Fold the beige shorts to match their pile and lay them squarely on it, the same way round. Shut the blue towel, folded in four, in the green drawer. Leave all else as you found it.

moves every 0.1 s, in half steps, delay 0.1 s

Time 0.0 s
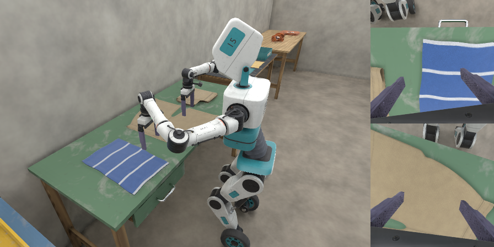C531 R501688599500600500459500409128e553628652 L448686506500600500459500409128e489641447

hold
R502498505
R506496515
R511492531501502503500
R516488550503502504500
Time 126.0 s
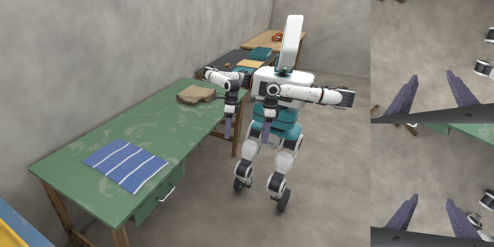C531 R552674503496598483525518595065e534618586 L598674490496599484525517595066e673613483

B513500510
B527500521
R498504495 B536501527
B533501525
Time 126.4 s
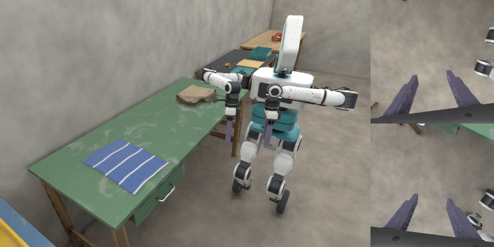C531 R552674492496598482520518596065e531618577 L598674482497598483521517596066e673613479

B519500515
B506500504
B505500499
B512500499
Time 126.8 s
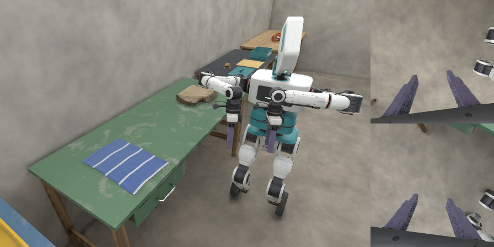C531 R551675481497599483517517597065e527618563 L598674473497599484517517597066e674614472

B520500499
B527500500
B534500500
B540500500
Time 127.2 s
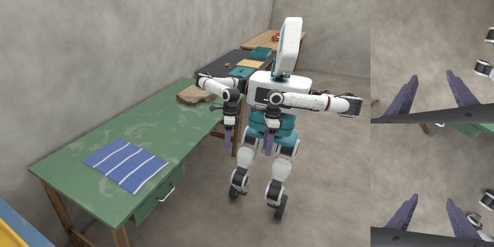C531 R546674473497598482517518597065e523618556 L592674465497599483517517597066e669613465

B545500500
B550500500
B554500499
B558500499
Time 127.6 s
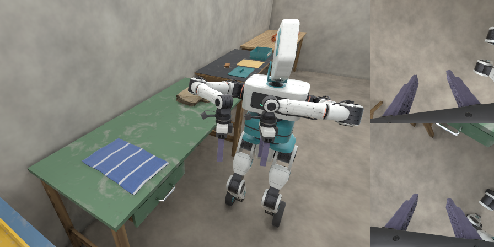C531 R535674456497598483517518597065e512618539 L581674447497599483517517597066e658613448

B562500500
R500500500 B565500500
B567500499
B569500499
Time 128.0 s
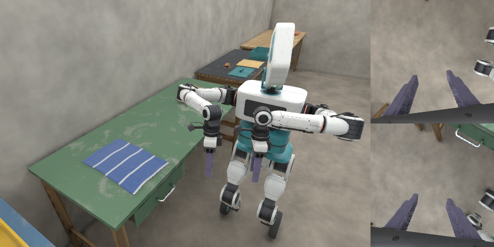C531 R520674432497598483517518597065e498618516 L566674423497599483517517597066e644613425

B570500500
B571500500
B570500499
B569500499
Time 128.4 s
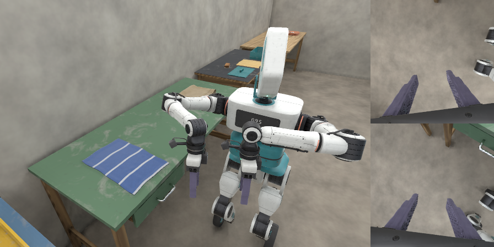C531 R503674405497598483517518597065e481618490 L549674396497599483517517597066e627613398

B567500500
B565500500
B562500499
B559500499
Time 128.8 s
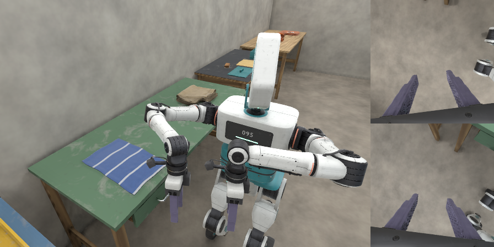C531 R487674380497598483517518597065e465618464 L533674371497599483518517597066e610613372

B555500500
B550500500
B545500500
B540500500
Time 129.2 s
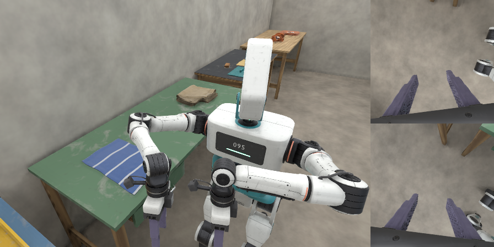C531 R474674359497598483518517597065e451618443 L520674351497599483518517597066e597613351

B534500500
B528500500
B521500500
B514500499
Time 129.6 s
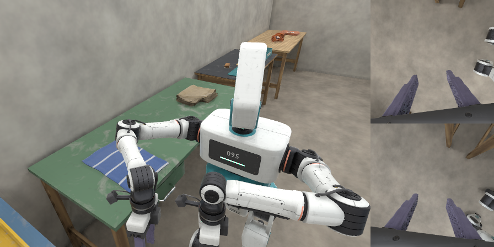C531 R466674347497598483518517597065e443618430 L512674338497599483518517597066e589614338

B508500499
B503500499
B501500495
B502500489
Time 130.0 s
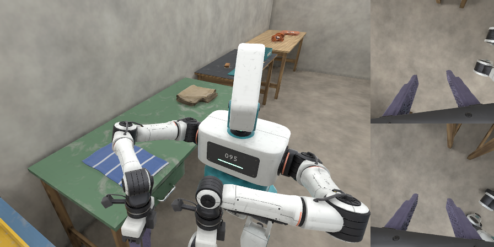C531 R464674345497598483518517597065e441618427 L510674336497599483518517597066e586614334

B504500482
B506500475
R497500501 B508500469
B509500463
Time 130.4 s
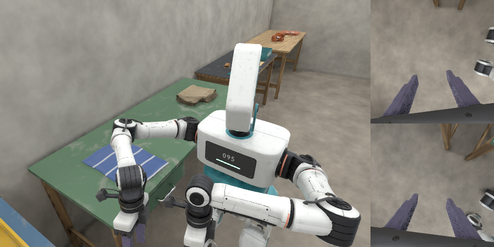C531 R457674350496598483524518595065e439618432 L502674338496599484524517596066e579613331

L497500501 B510499458
B511499452
R499500502 B512499447
B513500442
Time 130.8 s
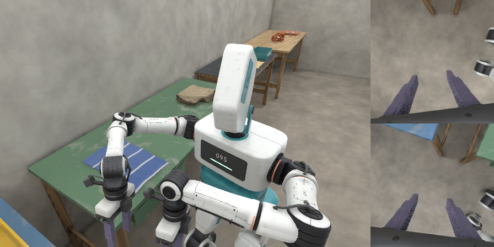C531 R441674362493598484537518591065e435618444 L484674343494599484537517591066e561613326

B514500438
B515499434
B516499430
R499502502 L499500502 B517499427
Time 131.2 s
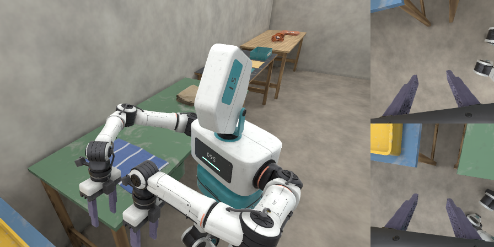C531 R422674382490598485554518582065e433618463 L462674355491599486555517582066e534613323

B518499424
B518498422
B518498420
L499500502 B518499419
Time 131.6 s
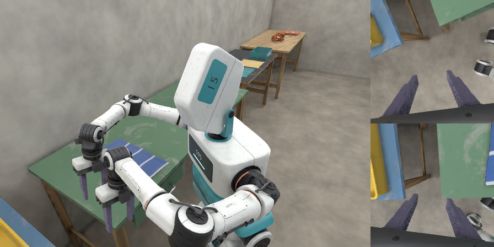C531 R406674410487598488572518567065e435618486 L437674375488599488573517567066e500613327

B519499419
B519499418
B519498418
B518498419
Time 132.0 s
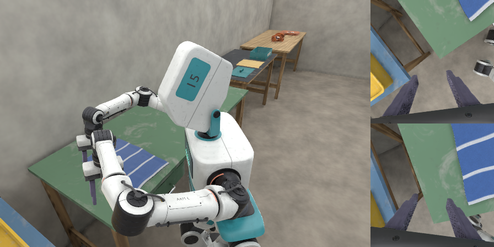C531 R396674444484598492587518546065e444618510 L417674402485599492587517546066e466613339

B518499421
B518499422
B517499424
B516499427
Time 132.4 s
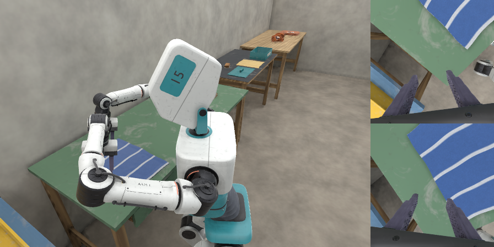C531 R395674474483598495595518526065e458618530 L407674428484599495595517526066e437613359

B516499431
B515499434
B514499438
L501500498 B513499443
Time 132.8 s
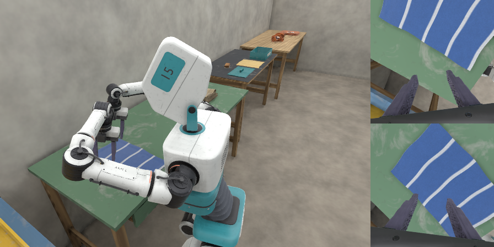C531 R401674507482598499598518502065e474618545 L402674460483599499599517502066e417613382

B512499448
B511500453
B510500458
B508500463
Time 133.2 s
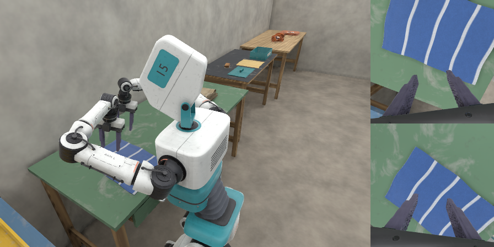C531 R409674527482598502598518487065e488618553 L402674480483599502598517487066e405614402

B507500469
R499498497 B506500476
B504500483
L499500497 B502500489
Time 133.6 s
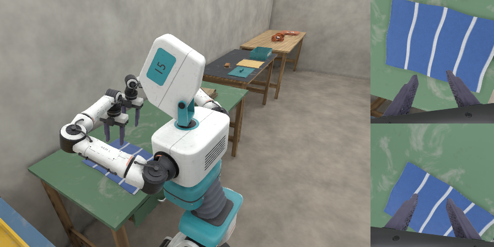C531 R415674537483598504596518478065e497618557 L404674491483599503596517478066e399613415

B501500495
R498500499
hold
hold
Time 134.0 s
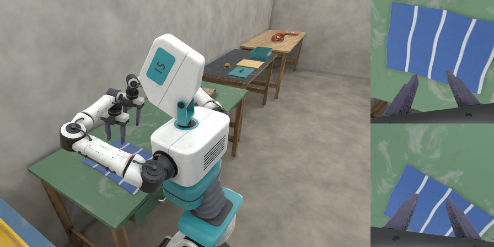C531 R416674539483598504596518477065e499618557 L405674493483599504596517477066e398614418

hold
R496504503500496500479 L495504502500496500479
R491508504503492499500 L486508504503492499500
R485514508505486498500 L477516508505486498500
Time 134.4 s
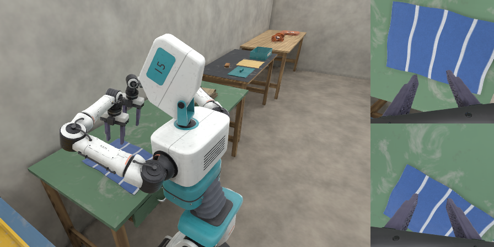C531 R415675539483598504596518479065e499619557 L404674493483599504596517479066e398614417

R481520510507480499500 L466522511507480499500
R476526514509476500500 L458526514509476500500
R471530516512472500500 L453528515511472501500
R469530515512470500500 L452530517512470500500
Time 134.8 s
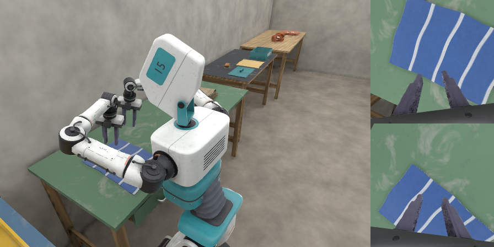C531 R411680542483598507598517496044e495621556 L396679496483598507598517496045e397617417

R470530518510472499500 L450530516512472500500
R470530518510472499500 L450530516512472500500
R469530515511470501500 L450532516512470500500
R469530515511470501500 L450530516512470500500
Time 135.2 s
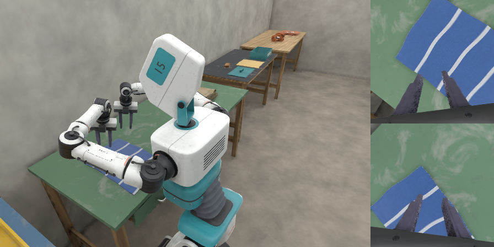C531 R404687545482598511597516520044e490624553 L385686499482598511597516520045e395621417

R468530517511472501500 L452530517510472499500
R470530518512472500500 L450530516509472500500
R470530518512470500500 L449530518511470501500
R469530515512470500500 L452530517511470501500
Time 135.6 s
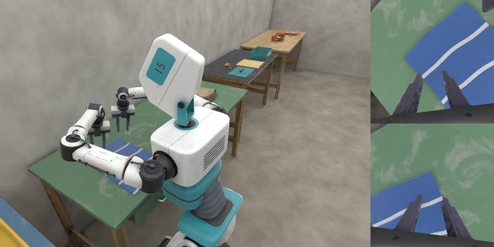C531 R397693549479597515590513543044e486628550 L373693503480597514590512542045e394626418

R469530515511472501500 L450530516512472500500
R469530515509472500500 L450530516512472500500
R469530515510470499500 L450530516511470501500
R469528515512470500500 L450530516511470501500
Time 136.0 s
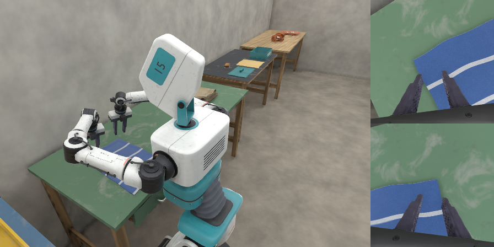C531 R390700552476596517578508563044e481633547 L362700507477596517578508563045e394631421

R469528515512472500500 L450528516512472500500
R472526514511474501500 L456526515511474501500
R475524512509478500500 L464522512509478500500
R484516509504486500500 L475516509506484501500
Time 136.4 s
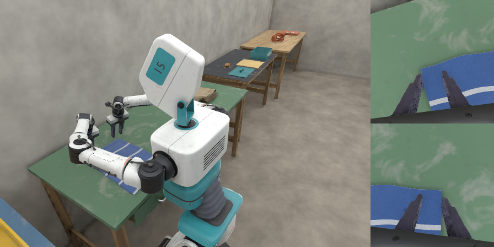C531 R383706556473594519562502578044e477637543 L352706510473594519563502578045e396636426

R488508505504492502500 L484510505504490502500
R495502502502496501500 L492504502502496501500
hold
R500500500
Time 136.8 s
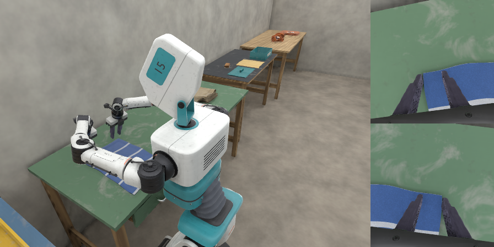C531 R381708556472594520558500582044e475639541 L349708511472594519557500582045e396639429

hold
R499502502 L500502500
R497516501 L497516501
R495534502 L495534504
R494542503 L495540504
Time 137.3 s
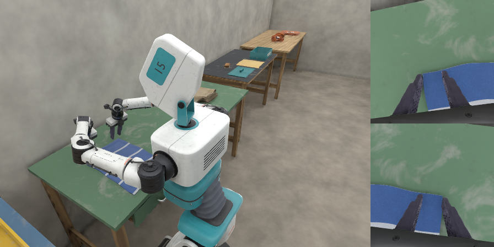C531 R381711557472594519558500582044e475640540 L348711511472594520557500582045e397639429

R495538504502500501500 L494538503500502500500
R496522503 L496522503
hold
L500498500
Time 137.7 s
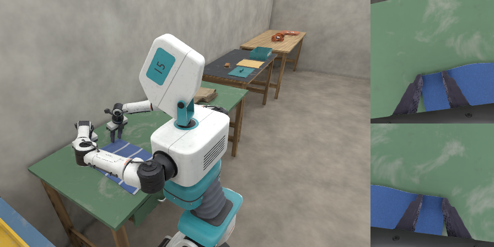C531 R380717557472594520558500582044e473645538 L348717512472594520558500581045e398644431

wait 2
L500500500
R500502500 L500502500
R500504500
R499506502 L499504502
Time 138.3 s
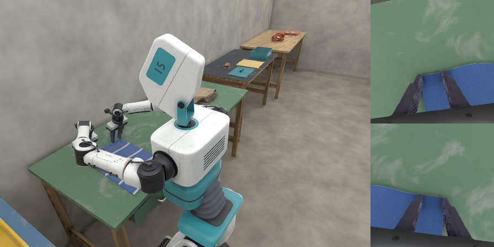C531 R380717557472594520558500582044e473645538 L348717512472594520558500581045e397644431

R497506501 L499504502
R498506499
R497506501 L498502499
R499506502 L500504500
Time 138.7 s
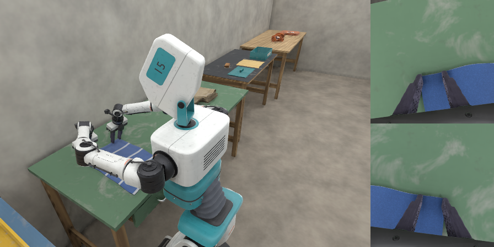C531 R380718558472594520558500582044e473645538 L347718512472594520558500581045e398644431

R499506502 L499504502
L499504502
hold
L498504499
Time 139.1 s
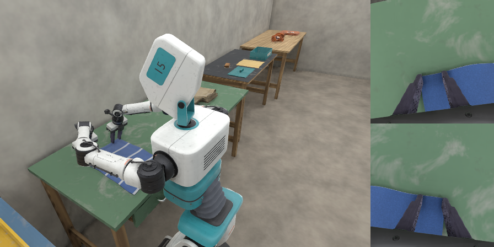C531 R380719558472594520558500582044e473646537 L347718512472594520558500581045e398644432

hold
hold
R498506499501500498490 L499502502500500500490
R498506499501500498490 L501504503500500500490
R496506498500500500490 L501506503500500500490
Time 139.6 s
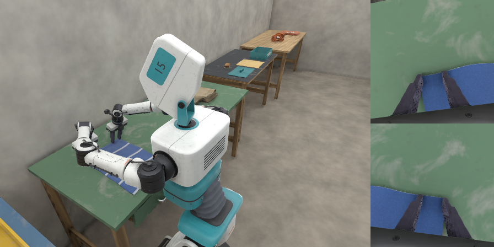C531 R379719558472594520558499582044e472646537 L347718512472594520558500581045e398645432

R497508496 L502506505
R496508495 L502506505
R497508496500500500496 L501506503500500500496
R497508496 L502506505
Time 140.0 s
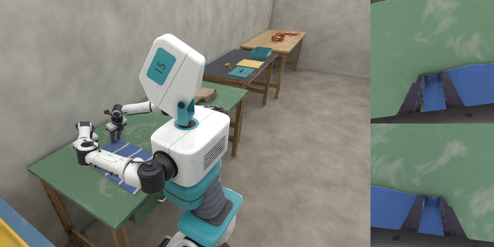C531 R379719557472594520558500582034e472646536 L348719513472594520558500581035e398645432

hold
hold
hold
R497508496499500497490 L501506503498500499490
R497508496499500497490 L503508504498500499490
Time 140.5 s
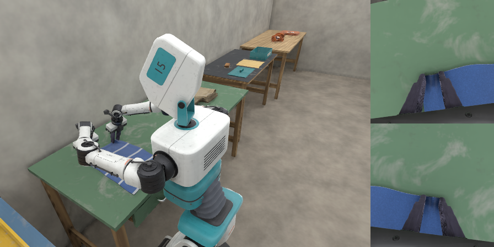C531 R379719557471594520558500582030e472646536 L348719513472594520558500581031e398645433

R497508496500500500497 L501508503500500500497
L503508504
R497510496 L503508504
R496510495 L504508505
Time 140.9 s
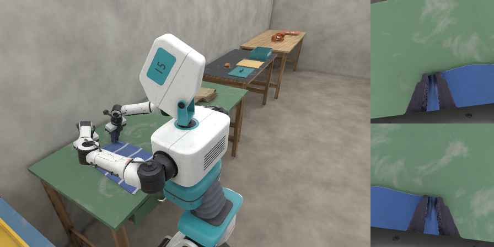C531 R378719556472594520558500582018e471646535 L348719514472594520558500581018e399645433

hold
L503508504
hold
hold
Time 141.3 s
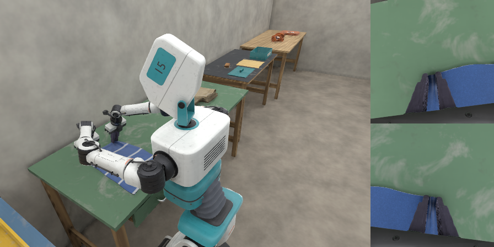C531 R378719556472594521558500582018e471646534 L348719514472594520558500581018e399645434

hold
R497510496498500499491 L501508503498500499491
R498510495498500499491 L503508504498500499491
R497510494498498499491 L503508504501500498491
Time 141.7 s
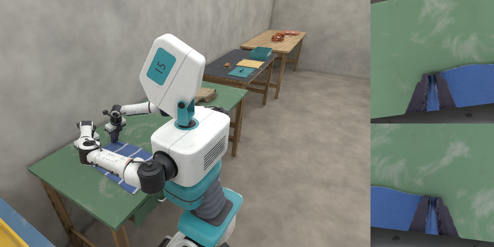C531 R378719556472594520558500581018e471646534 L349719515472594520558501581017e399645434

R497510494500498500492 L501508503
L501510503500500500495
R497510496 L503508504
hold
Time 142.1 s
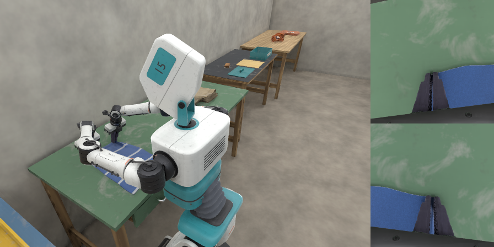C531 R377719555471594521557500582008e470646534 L349719515471594520558500581004e399645434

hold
R499510497498500499500
hold
hold
R500502496500498500500 L502502501
